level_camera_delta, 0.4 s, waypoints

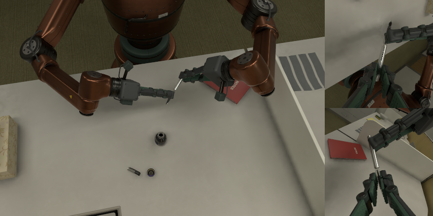R 32 904 536, 90 41 12, 40 -69 -61, 9. L 99 871 588, -62 71 35, -71 -69 14, 11. Camera 1138, 1 88 47, 100 -2 0

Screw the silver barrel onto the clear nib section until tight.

R501498498511492516499 L495500496489508484498
